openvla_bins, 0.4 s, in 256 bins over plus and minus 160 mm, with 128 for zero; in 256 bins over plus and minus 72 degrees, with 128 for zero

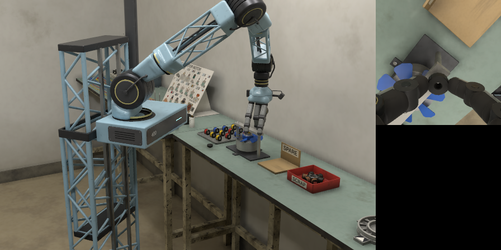R 321 -4 2133, 1 95 30, -44 27 -86, 22, tips 0 -24 175, 30 97 176, 0 21 177, -30 95 176. Base. Camera 793, -1 -96 -30

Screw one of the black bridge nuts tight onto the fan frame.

128 138 131 128 128 128 11 128 128 128 128 128 128 128 128 128 128 128 128 128 128 128
